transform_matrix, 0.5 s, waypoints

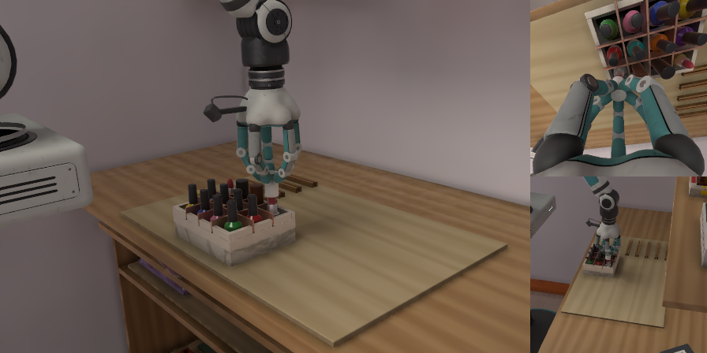R 496 -25 999, 0 0 -100, 91 41 0, 16, tips 0 -16 145, 15 -5 146, 9 14 146, -10 13 146, -16 -5 146. Base. Camera -30 -738 1270, 56 78 -30, 80 -59 -5
matrix: -0.410 0.912 -0.001 0.496 0.912 0.410 -0.001 -0.025 -0.001 -0.001 -1.000 0.999; gripper: 0.016; thumb: 0.000 -0.016 0.145; index: 0.015 -0.005 0.146; middle: 0.009 0.014 0.146; ring: -0.010 0.013 0.146; little: -0.016 -0.005 0.146
base: 0.000 0.000 0.000

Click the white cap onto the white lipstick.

matrix: -0.410 0.912 0.000 0.496 0.912 0.410 -0.002 -0.024 -0.001 -0.001 -1.000 0.971; gripper: 0.020; thumb: 0.000 0.010 0.126; index: -0.020 0.008 0.114; middle: -0.013 -0.018 0.114; ring: 0.013 -0.018 0.113; little: 0.022 0.004 0.113
